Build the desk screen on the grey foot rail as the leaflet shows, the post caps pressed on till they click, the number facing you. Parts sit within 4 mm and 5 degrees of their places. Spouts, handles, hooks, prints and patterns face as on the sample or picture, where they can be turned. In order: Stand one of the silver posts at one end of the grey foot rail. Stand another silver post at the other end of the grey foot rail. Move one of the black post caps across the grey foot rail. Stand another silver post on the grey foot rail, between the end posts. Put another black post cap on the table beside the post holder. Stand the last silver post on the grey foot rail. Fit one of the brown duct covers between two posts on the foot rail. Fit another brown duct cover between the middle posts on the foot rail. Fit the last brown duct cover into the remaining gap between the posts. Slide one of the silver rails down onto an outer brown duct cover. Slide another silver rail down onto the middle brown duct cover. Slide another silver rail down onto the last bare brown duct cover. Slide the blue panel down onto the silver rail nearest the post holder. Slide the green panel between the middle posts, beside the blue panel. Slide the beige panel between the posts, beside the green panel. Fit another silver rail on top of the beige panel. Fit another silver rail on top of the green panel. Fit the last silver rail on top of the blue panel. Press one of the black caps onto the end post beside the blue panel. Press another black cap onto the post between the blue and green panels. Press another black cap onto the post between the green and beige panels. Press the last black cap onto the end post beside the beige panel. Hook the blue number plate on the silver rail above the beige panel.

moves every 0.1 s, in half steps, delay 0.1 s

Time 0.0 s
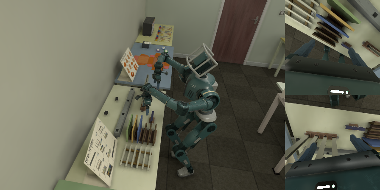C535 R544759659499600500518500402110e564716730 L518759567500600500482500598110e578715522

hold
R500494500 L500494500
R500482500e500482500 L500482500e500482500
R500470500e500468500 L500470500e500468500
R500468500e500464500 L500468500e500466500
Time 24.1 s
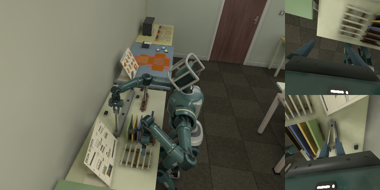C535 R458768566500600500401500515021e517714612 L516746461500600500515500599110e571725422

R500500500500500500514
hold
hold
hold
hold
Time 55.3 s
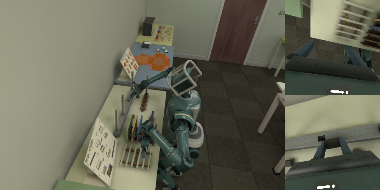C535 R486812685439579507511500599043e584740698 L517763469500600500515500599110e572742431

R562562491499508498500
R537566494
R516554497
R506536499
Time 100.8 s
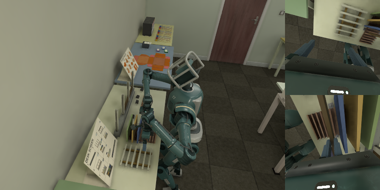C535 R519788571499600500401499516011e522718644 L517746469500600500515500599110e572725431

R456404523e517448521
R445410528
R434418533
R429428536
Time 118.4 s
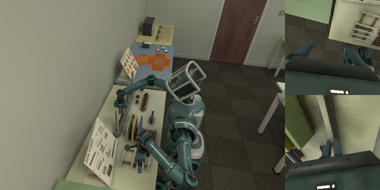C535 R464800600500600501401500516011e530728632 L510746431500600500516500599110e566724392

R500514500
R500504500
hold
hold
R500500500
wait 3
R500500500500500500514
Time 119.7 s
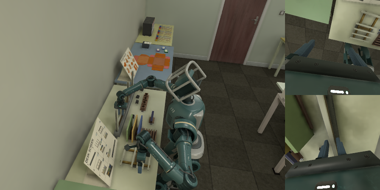C535 R464802600500600501401499516025e530730632 L510746431500600500516500599110e566724392

hold
R500478500
R502456499500500500507
R514434498
R531424496
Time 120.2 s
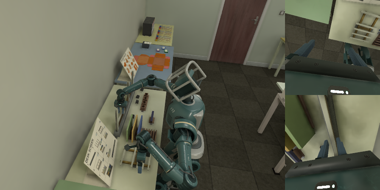C535 R465796600500600501401499516031e530728633 L510746431500600500516500599110e566724392

R557436490
R580458486
R582480481
R572494470
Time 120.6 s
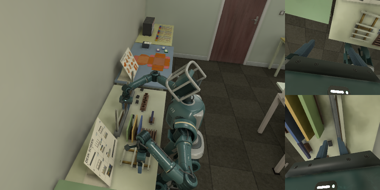C535 R478784598499600501401499516032e538721640 L510746431500600500516500599110e566724392

R552504442
R533508416e470498474
R514508398e449496453
R498508393e440498440
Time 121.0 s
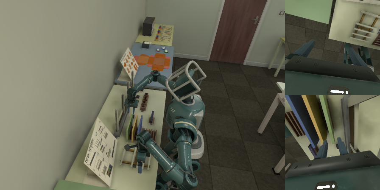C535 R488784583499600501401499516032e538721641 L510746431500600500516500599110e566724392

R489510392
R484510392
R483508393
R483510393
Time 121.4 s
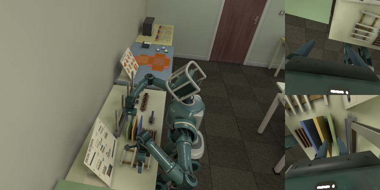C535 R485787560500600501401500516032e525721625 L510746431500600500516500599110e565725392

R483516393
R483524395
R483534399
R485546403
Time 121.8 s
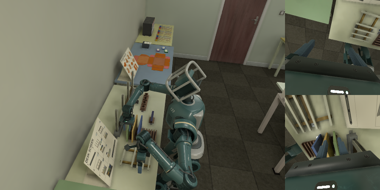C535 R482791537500600501401500516032e515724605 L510746431500600500516500599110e565725392

R486562414
R488578428
R491590449
R495596467498498501500
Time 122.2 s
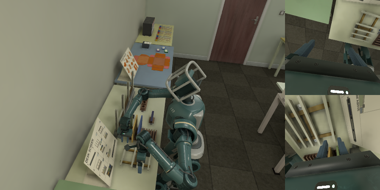C535 R479805519500600501401500516032e512733585 L510746431500600500516500599110e565725392

R497590484
R497578495
R497556499
R500536500
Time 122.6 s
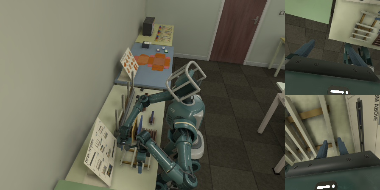C535 R478824516500600501401500515032e515744577 L510746431500600500516500599110e565725392

R499516503
R501506502
hold
R500500500
R500500500500500500468
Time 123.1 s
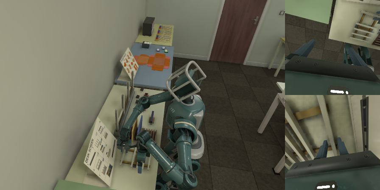C535 R478827516500600500401500515032e516747576 L510746431500600500516500599110e565725392

hold
hold
hold
hold
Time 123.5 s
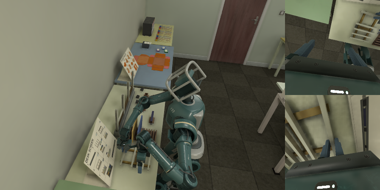C535 R478827516500600500401500515012e516747576 L510746431500600500516500599110e565725392

hold
hold
hold
R500476500
R500450500
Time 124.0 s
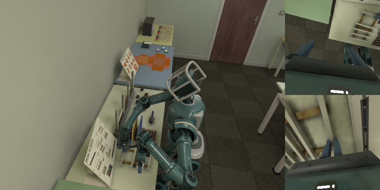C535 R478827516500600500401500515011e516747576 L510746431500600500516500599110e565725392

R498424501
R498406501
R499394503
R500392509
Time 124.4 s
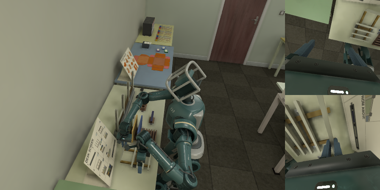C535 R478809516499600500401499515011e513738579 L510746431500600500516500599110e565725392

R500394522
R499400536
R497410555
R496420571
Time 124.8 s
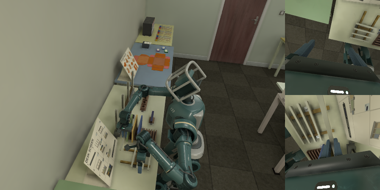C535 R478786522499600500401499515011e512726587 L510746431500600500516500599110e565725392

R496432586
R497444592
R496458599
R495466602
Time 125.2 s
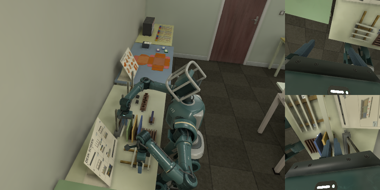C535 R477772540499600500401499515011e515718603 L510746431500600500516500599110e565725392

R495472606e535482579
R495476606e540482576
R495478606
R495480606
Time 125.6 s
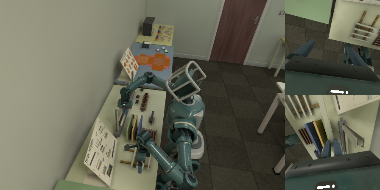C535 R477766564499600500401500515011e522714620 L510746431500600500516500599110e566724392

R495480606
R496480608
R496480608
R495478606
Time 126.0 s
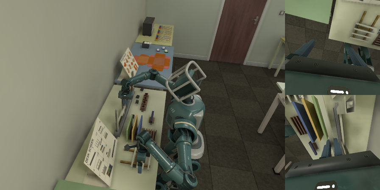C535 R476762587500600500401500515011e532713634 L510746431500600500516500599110e565725392

R495478606
R495478606
R494480609501502502500
R494480609
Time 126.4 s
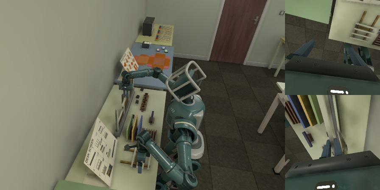C535 R475757611500600500401500515011e541713642 L510746431500600500516500599110e565725392

R495482606e526488517
R495484606502500499500e519490511
R495486606
R496492604
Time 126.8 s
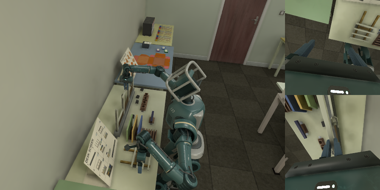C535 R474753634500600500401500516011e547712646 L510746431500600500516500599110e565725392

R496500590
R498508574
R497516550
R499520525
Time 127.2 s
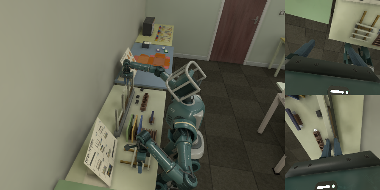C535 R474754653500600500401500516011e547713647 L510746431500600500516500599110e565725392

R498512510
hold
R499500498
hold
